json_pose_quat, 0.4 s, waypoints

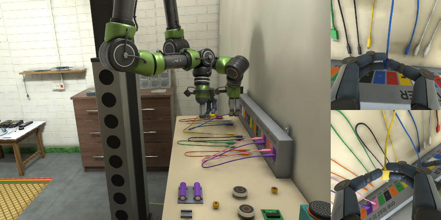R 283 -50 905, 21 31 -93, 27 89 36, 8, tips 0 -15 128, 12 8 130, -12 12 130. L 379 73 873, -1 -1 -100, -11 99 -1, 2, tips 0 10 125, 12 -7 130, -12 -11 130. Base. Camera 320 -1067 1225, -21 94 -27, 98 20 -5
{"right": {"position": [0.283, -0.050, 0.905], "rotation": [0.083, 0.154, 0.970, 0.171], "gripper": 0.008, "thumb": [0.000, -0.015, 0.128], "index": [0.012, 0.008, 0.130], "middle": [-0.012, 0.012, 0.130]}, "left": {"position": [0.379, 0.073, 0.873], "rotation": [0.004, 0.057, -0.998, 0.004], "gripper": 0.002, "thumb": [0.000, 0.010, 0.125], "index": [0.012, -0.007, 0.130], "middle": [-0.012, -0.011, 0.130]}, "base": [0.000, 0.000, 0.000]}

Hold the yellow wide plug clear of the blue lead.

{"right": {"position": [0.281, -0.056, 0.900], "rotation": [0.082, 0.180, 0.966, 0.165], "gripper": 0.000, "thumb": [0.000, -0.011, 0.126], "index": [0.012, 0.005, 0.128], "middle": [-0.012, 0.007, 0.128]}, "left": {"position": [0.390, 0.063, 0.859], "rotation": [0.012, 0.061, -0.998, -0.026], "gripper": 0.000, "thumb": [0.000, -0.006, 0.113], "index": [0.012, 0.009, 0.119], "middle": [-0.012, 0.006, 0.119]}}
